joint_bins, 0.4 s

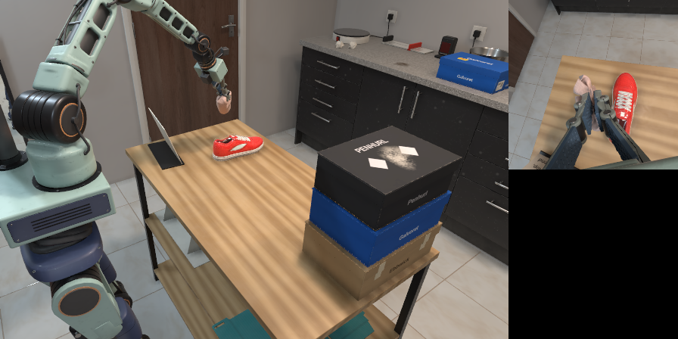R joints -42 46 -17 84 26 20 -15, 660 355 232, 49 24 -84, 43 -90 -1, 6. Torso joints 451. Base. Camera -19 -844 762, 48 70 -53, 83 -56 2

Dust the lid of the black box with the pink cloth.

134 94 108 156 121 138 137 13 128 128 128 128
